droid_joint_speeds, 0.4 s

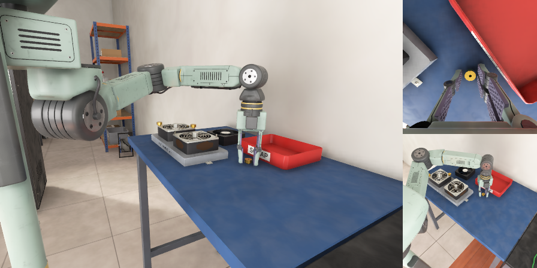R joints -34 103 86 109 76 89 -112, 658 -173 20, -1 -1 -100, 60 -80 0, 32. Torso joints 579. Base. Camera 95 -542 255, 68 70 -24, 72 -69 1

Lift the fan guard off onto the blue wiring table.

[-0.12, 0.09, -0.24, 0.15, 0.06, 0.01, 0.09, 0.73, 0.001, 0.000, 0.000, 0.000]
